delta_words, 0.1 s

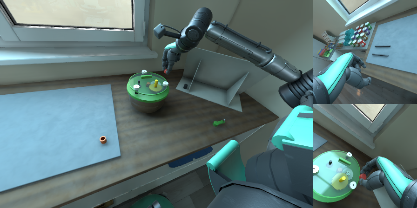R 76 238 469, -2 100 5, -25 -5 97, 13, tips 16 31 125, 24 58 125, 7 61 125, -10 42 56, -22 41 51. L -525 236 -80, 1 100 0, 91 -1 -42, 21, tips 15 -22 125, 15 -72 125, 7 -43 74, -10 -40 66, -22 -39 60. Base. Head -35 35. Camera 447, 8 70 71, 99 -12 0

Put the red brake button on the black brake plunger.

R left 51 up 11 near 9 ccw 9 close 13t501515495i498492497m500492497r500500500l501499501 L right 0 close 1t500500500i500500500m500500500r500500500l500500500
